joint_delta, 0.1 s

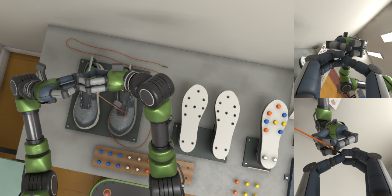R joints -17 44 89 45 -92 -81, 624 174 536, -18 98 -2, -57 -8 82, 0, tips 0 -5 129, 12 5 131, -12 4 130. L joints 16 26 87 139 -93 78, 615 159 512, 29 -94 19, -58 -1 82, 0, tips 0 4 129, 12 -5 132, -12 -3 131. Torso joints 674. Base. Camera 489 -66 1452, 13 4 -99, 19 -98 -1

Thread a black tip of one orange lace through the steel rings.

Rt500501500i500498499m500499500 L500500501500500500500t500498499i500504498m500503498 B500500500
